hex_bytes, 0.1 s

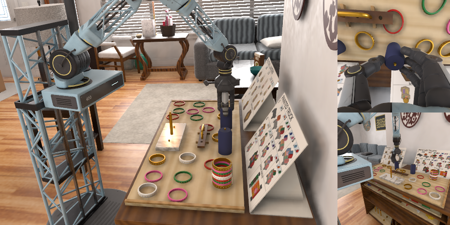R 234 606 1393, 1 100 0, 18 -1 98, 52, tips 0 -36 175, 30 26 176, 0 40 178, -30 28 176. Base. Camera 723, -3 40 92, 100 7 0

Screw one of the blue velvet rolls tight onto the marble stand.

800800800800800800C168008008008008008008007EE7F5800800800800800800
